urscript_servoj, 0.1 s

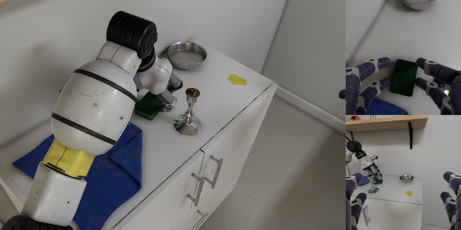R joints 17 21 15 129 -108 70 -111, 709 -313 252, 72 69 -7, 69 -72 0, 202, tips 29 -117 235, 29 116 235, -29 116 235, -29 -116 235. L joints 60 24 -38 88 -128 98 -81, 895 226 51, 36 -22 -91, -51 -86 0, 64, tips 29 44 234, 29 -45 234, -29 -45 234, -29 45 234. Torso joints 568. Camera 190 389 728, 65 -23 -72, -25 -96 7
servoj([0.2943, 0.3651, 0.2647, 2.2527, -1.8843, 1.2211, -1.9414]) # right
rq_move(0) # right
set_thumb([0.029, -0.117, 0.235]) # right
set_index([0.029, 0.116, 0.235]) # right
set_middle([-0.029, 0.116, 0.235]) # right
set_ring([-0.029, -0.116, 0.235]) # right
servoj([1.0419, 0.4233, -0.6665, 1.5421, -2.2415, 1.7047, -1.4223]) # left
rq_move(174) # left
set_thumb([0.029, 0.044, 0.234]) # left
set_index([0.029, -0.045, 0.234]) # left
set_middle([-0.029, -0.045, 0.234]) # left
set_ring([-0.029, 0.045, 0.234]) # left
set_torso([0.568])

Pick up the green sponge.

servoj([1.0400, 0.4240, -0.6670, 1.5432, -2.2423, 1.7024, -1.4220]) # left
rq_move(201) # left
set_thumb([0.029, 0.032, 0.234]) # left
set_index([0.029, -0.033, 0.234]) # left
set_middle([-0.029, -0.033, 0.234]) # left
set_ring([-0.029, 0.033, 0.234]) # left
